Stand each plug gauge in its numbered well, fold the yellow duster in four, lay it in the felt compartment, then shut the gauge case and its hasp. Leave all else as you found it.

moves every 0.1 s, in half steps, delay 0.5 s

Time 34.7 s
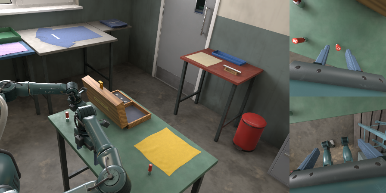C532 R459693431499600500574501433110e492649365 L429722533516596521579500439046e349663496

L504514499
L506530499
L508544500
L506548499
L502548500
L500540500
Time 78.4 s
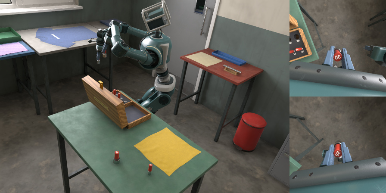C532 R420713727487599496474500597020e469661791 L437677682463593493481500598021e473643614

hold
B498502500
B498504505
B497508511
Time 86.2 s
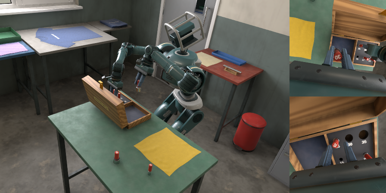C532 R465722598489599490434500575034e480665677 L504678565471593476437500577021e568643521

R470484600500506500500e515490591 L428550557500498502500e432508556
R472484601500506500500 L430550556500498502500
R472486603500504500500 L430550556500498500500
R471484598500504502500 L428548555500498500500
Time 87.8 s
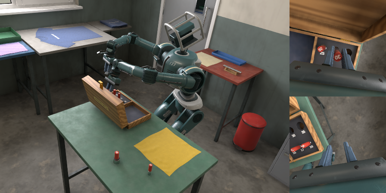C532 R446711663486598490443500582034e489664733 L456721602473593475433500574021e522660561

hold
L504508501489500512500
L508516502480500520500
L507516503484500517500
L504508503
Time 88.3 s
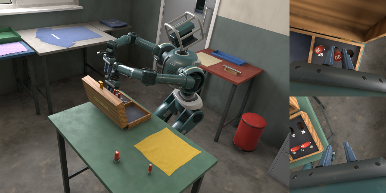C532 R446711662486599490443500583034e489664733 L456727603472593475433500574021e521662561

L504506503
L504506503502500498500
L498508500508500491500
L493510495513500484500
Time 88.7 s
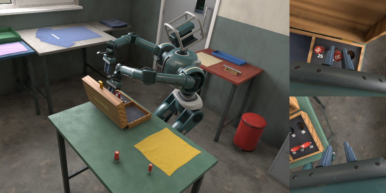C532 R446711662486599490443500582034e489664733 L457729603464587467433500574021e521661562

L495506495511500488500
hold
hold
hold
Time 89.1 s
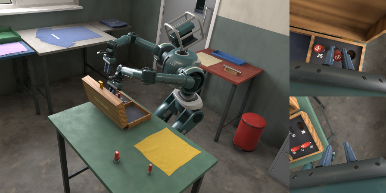C532 R446711662486599490443500582034e488664733 L457730603463587467433500574021e521662563

L500508500502500498500
L500516500503500496500
L498520498503500496500
L498518498503500496513
L498512498
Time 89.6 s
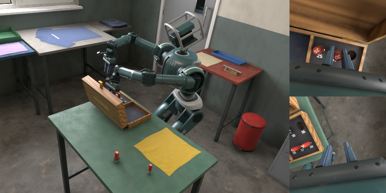C532 R446711662486598490443500582034e489664733 L457732602470591472432500574021e521664561

hold
hold
L502498502
L502486502
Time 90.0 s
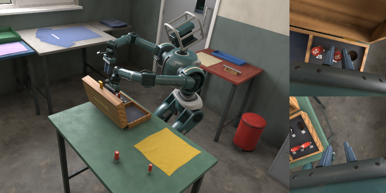C532 R446711662486599490443500582034e489664733 L456735602471592474433500574021e520666561

L500472500
L500450498
L503434496
L515440485
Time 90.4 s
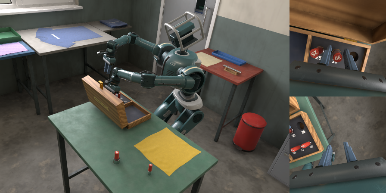C532 R446711662486598490443500582034e489664733 L456736602472593475432500574034e520667561

L532460470500498500503
L551482449502498498500
L568494434502498498500
L578500424500496498500e557484415
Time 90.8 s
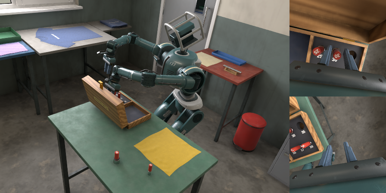C532 R446711662486599490443500582034e489664733 L456730602472593475432500574034e521664561

L580500422500496498504e565484419
L580502422502496498500
L580502422503496496500
L581502420
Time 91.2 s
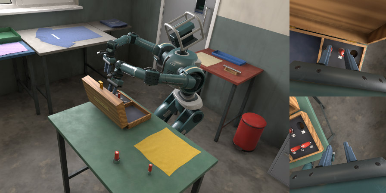C532 R446711663486598490443500582034e489664733 L463721596473593475432500573037e526658552

L581500420500496498504
L580500422500496498500
L580500422500496498500
L577502417501496496500e611516452
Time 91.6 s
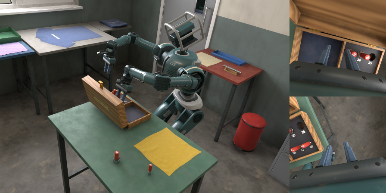C532 R446711662486598490443500582034e489664733 L477721582473593475431499572041e540655535

L570502414e616522459
L557500407502496498500e614528471
L546500399502496498500
L529502394501496496500
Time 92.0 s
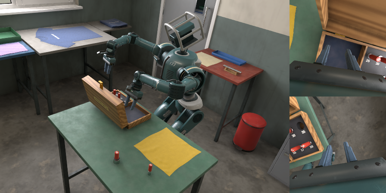C532 R446711662486598490443500582034e489664733 L496721563475594476429499570045e559657520

L511502392501496496500
L489500392500496498500
L474500393500496498500
L459500398500496498500
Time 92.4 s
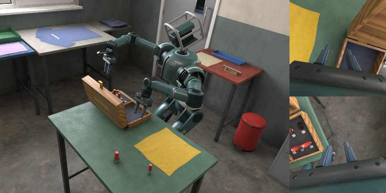C532 R446711662486598490443500582034e489664733 L511721544477594477427499568045e583662511

L448500402500496498500e461486501
L439500405500496498500e444480503
L436500408500496500500
L434500410500496500500
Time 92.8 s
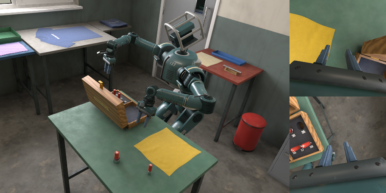C532 R446711662486598490443500582034e489664733 L514721522479595477425499566045e597668510

L434500410
L439502417500498500500
L445506426500498500500
L461512450500498500500
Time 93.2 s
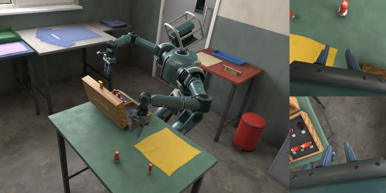C532 R446711662486598490443500583034e489664733 L504721500481596478423500564045e590666510

L477516473
L489512492
hold
L498500502
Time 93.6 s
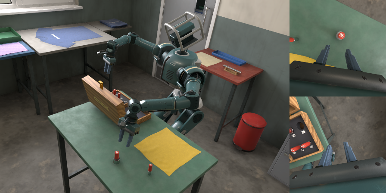C532 R446711662486598490443500582034e489664733 L491722481482596478422500562045e574665513

hold
L498500500
L494506501
L490516500
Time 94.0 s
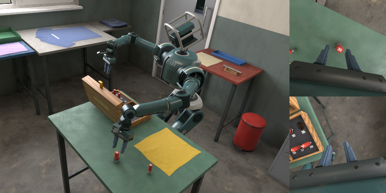C532 R446711662486598490443500582034e489664733 L486724474483596479421500562045e565667515

L487530502
L488540500
L490544500
L496542499
L500532500
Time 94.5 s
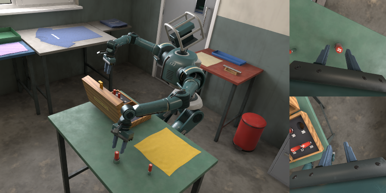C532 R446711662486598490443500582034e489664733 L485725474483596478421500562045e564667516

L500522500
L500512500
hold
hold
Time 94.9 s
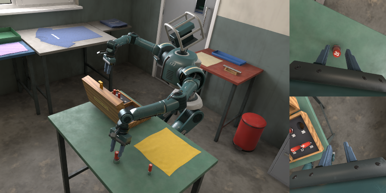C532 R446711662486599490443500582034e489664733 L483732474483596478421500562045e561670517

L500500500500500500464
hold
hold
hold
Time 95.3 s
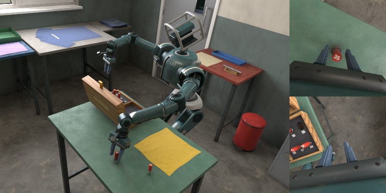C532 R446711662486598490443500582034e489664733 L483737474483596478421500562045e560673517

hold
hold
L500498500
L500488500
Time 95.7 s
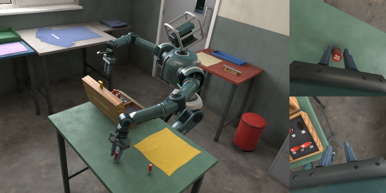C532 R446711662486599490443500582034e489664733 L483738474483596478421500562029e560673517

L500470500
L500440500
L502416502
L506406509e515454499
L514410521
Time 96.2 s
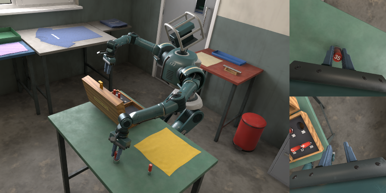C532 R446711662486599490443500582034e489664733 L483738474483596478421500562022e560673517

L530430543500502500500
L545456562500504500500
L556480578500504500500
L562496588502504498500
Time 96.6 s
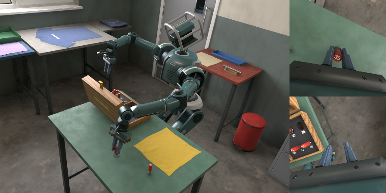C532 R446711662486599490443500582034e489664733 L483724474482596478421500562022e561668517

L566502592502504498500
L566502592502504500500
L565500594500506500500
L563500596
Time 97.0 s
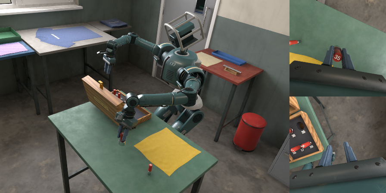C532 R446711662486599490443500582034e488664733 L490711484482596478422500563022e572661514

L552500600500504498500e535504499
L541502604502506498500e516496501
L524502609502506498500
L507502611502506500500
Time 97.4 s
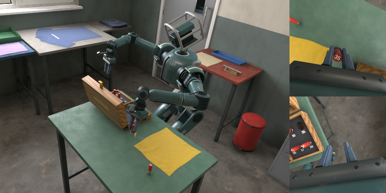C532 R446711662486599490443500582034e489664733 L504712503481596479424500565022e588663511

L486500611500506500500
L469500608500506500500
L452500601502506498500e400456523
L439502594502506500500e396456533
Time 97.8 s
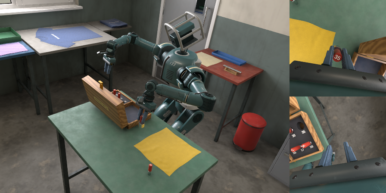C532 R446711662486599490443500582034e488664733 L514712521481596479427500568022e596664510

L428500586500506500500
L423500583
L421498580502504500500
L421498580502506502500
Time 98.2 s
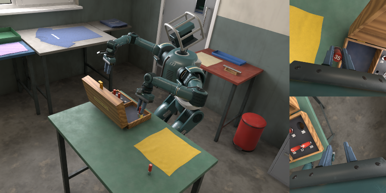C532 R446711662486599490443500583034e489664733 L510712547480596480430500571022e584659512

L422498578
L420500578500504500500
L420500578500506500500e424496577
L420498578
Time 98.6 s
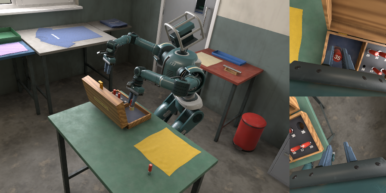C532 R446711662486599490443500583034e488664733 L497712563480596481432501573022e561651520

L420498578500504502500
L420498578500506502500
L420498578500506502500
L422500574
